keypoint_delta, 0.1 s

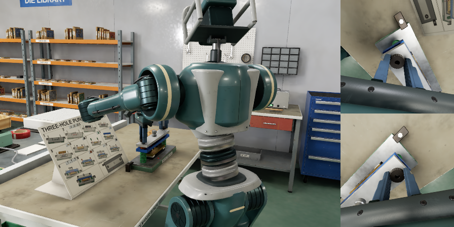R -28 415 1580, 0 100 0, 77 0 64, 27. L -119 414 1336, 0 100 0, -42 0 91, 29. Base. Camera 561, 1 21 98, 100 -2 0

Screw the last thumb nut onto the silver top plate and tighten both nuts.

R500501500521499518479500484 L500501500512500474488500526 B500500500
